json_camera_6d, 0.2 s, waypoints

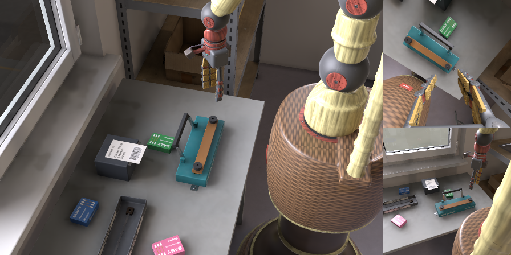R 71 -123 1699, 1 69 72, -38 -66 64, 60. Camera 2098, -1 -69 -72
{"arm": {"position": [0.071, -0.123, 1.699], "rotation": [-0.924, 0.284, -0.255, -0.381, -0.664, 0.643], "gripper": 0.060}}

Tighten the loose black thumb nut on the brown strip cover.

{"done": true}
